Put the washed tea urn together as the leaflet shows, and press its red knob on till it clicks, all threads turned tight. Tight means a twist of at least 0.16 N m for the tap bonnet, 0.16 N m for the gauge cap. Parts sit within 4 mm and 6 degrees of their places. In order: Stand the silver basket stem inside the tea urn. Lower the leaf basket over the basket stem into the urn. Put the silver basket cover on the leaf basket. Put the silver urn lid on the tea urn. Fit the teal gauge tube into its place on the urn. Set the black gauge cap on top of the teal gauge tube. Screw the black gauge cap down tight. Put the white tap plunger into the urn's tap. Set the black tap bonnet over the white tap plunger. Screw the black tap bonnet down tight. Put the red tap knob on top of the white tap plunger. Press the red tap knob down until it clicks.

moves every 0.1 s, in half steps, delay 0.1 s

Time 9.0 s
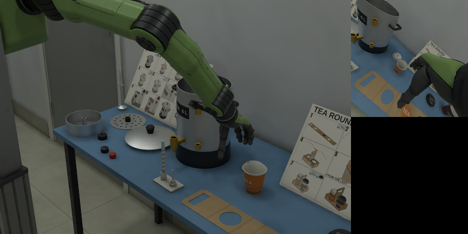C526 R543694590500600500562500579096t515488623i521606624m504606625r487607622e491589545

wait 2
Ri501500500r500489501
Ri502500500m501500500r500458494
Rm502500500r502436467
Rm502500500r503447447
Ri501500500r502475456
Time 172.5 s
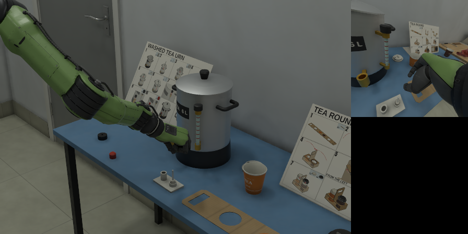C526 R503721626505591541600495500012t515528624i515566625m506544574r490540566e445637554

R482538479512488511500
R485532486508494506500
R492518494505498502500
hold
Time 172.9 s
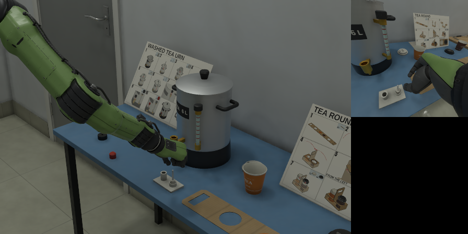C526 R500727622498589546600500506012t515528624i515566625m506544574r490540566e441640553

hold
R499512509500510500500
R498526518500520500500
R496534525500518500500
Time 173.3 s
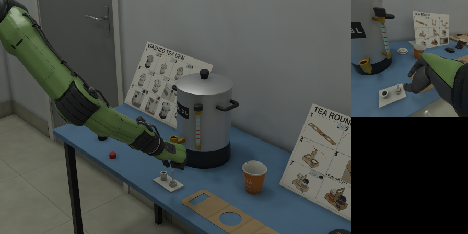C526 R500730624500588547600500500012t515528624i515566625m506544574r490540566e438645555

R497536528500512500500
R498534526
R499528522498504501500
R500522517
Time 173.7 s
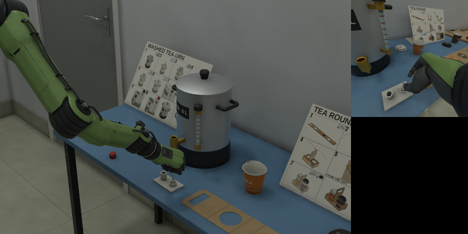C526 R499737629503588547600500493012t515528624i515566625m506544574r490540566e433656562

R500518513
R500510506
hold
hold
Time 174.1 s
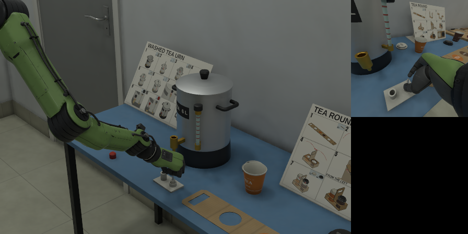C526 R499740631504588547600500492012t515528624i515566625m506544574r490540566e431658564

R500500500
hold
Rt500505500i500496500
hold
Ri500496500
Rt500504500i501495500
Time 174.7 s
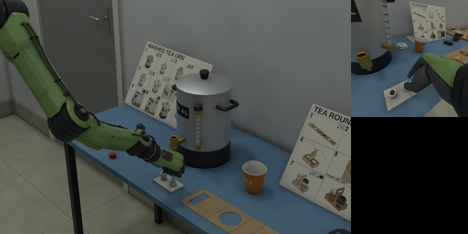C526 R499740631504588547600500492005t515533624i515562625m506544574r490540566e431659565

Rt500504500
Ri501495500
Rt500501500i500499500
Rt500503499i500496499m500500498r500500498
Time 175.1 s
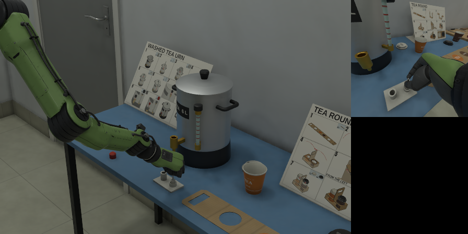C526 R499740631504588547600500492000t515536624i516557625m506544574r490540566e431659565

Rt500502500i500498500m500499500r500500499
Rt500503499i500497499m500500499
Ri500497499m500500498r500500498
Rt500504499i500496499m500500497r500500497
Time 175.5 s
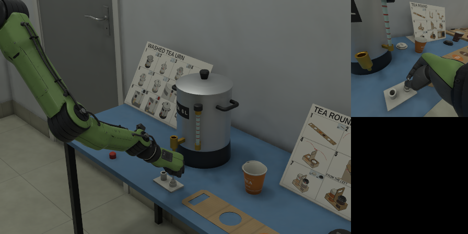C526 R499740631504588547600500492000t515537624i516556625m506544573r490540565e431659565

Rm500500497
Rm500500497r500501498
Rr500501498
hold
Rm500500499
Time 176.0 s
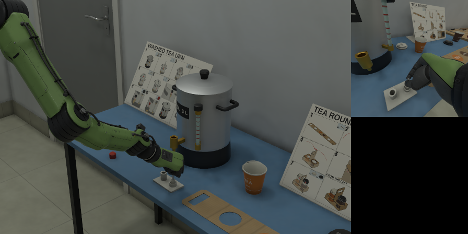C526 R499740631504588547600500492000t515538624i516555625m506544569r490541561e431659565

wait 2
R500482500
R500464500500504500500
R498452507500506500500
R496448512500510500500
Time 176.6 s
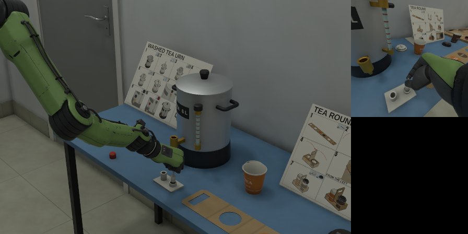C526 R500732632506588546599500488000t515538624i516555625m506544569r490541561e434654561

R494444525500516500500
R492442539500522500500
R491442548500524500500
R490444552500524500500
